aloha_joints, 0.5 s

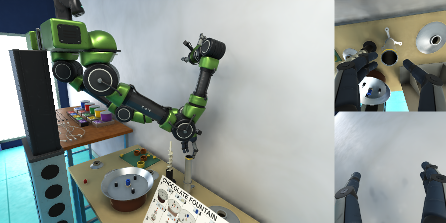R joints 31 51 116 102 -108 25, 566 -245 860, 62 73 29, 33 -58 75, 126, tips 0 -75 146, 12 74 147, -12 74 147. L joints -41 47 49 35 -77 115, 556 -271 274, 0 0 -100, -22 -97 0, 54, tips 0 36 146, 12 -35 147, -12 -35 147. Torso joints 709. Base. Camera -207 -907 810, 65 71 -28, 74 -67 2
[-0.712, 0.820, 0.850, 0.618, -1.341, 2.013, 0.43, 0.000, 0.036, 0.146, 0.012, -0.035, 0.147, -0.012, -0.035, 0.147, 0.550, 0.888, 2.026, 1.776, -1.883, 0.430, 1.00, 0.000, -0.075, 0.146, 0.012, 0.074, 0.147, -0.012, 0.074, 0.147, 0.709, 0.000, 0.000, 0.000]

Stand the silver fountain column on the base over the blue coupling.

[-0.712, 0.829, 0.719, 0.638, -1.243, 1.939, 0.37, 0.000, 0.033, 0.145, 0.012, -0.032, 0.146, -0.012, -0.032, 0.147, 0.550, 0.888, 2.026, 1.776, -1.883, 0.430, 1.00, 0.000, -0.075, 0.146, 0.012, 0.074, 0.147, -0.012, 0.074, 0.147, 0.709, 0.000, 0.000, 0.000]
